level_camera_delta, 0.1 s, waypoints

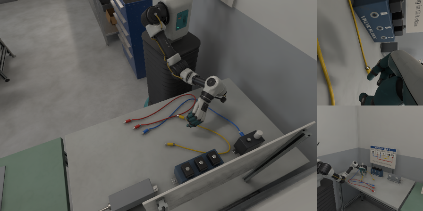R 131 777 484, -64 77 -1, -4 -4 -100, 15, tips 15 25 124, 15 69 126, 7 43 74, -10 41 66, -21 39 60. Base. Camera 1700, -2 80 61, 100 3 0

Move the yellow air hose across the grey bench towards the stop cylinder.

R523502545498545501499t500500500i500500499m500500500l500500500 B500500500
